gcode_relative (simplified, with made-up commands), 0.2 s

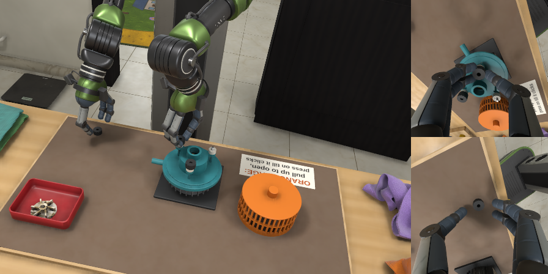R 313 -278 49, -9 6 -99, -84 53 10, 45, tips 0 -31 145, 12 30 147, -12 30 147. L 458 -66 130, 7 -9 -99, -62 78 -11, 13, tips 0 17 145, 12 -13 146, -12 -14 146. Base. Camera 1149 -153 740, -74 16 -65, 10 99 12

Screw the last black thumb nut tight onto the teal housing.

T1 G91 G1 X0.0 Y0.0 Z0.0 A0.0 B0.0 C0.0 S44.8
T2 G91 G1 X0.6 Y0.6 Z-0.3 A0.1 B-0.1 C-25.0 S0.2
T2 M100 (thumb) 0.0 -1.6 -0.2
T2 M100 (middle) 0.0 1.0 -0.8
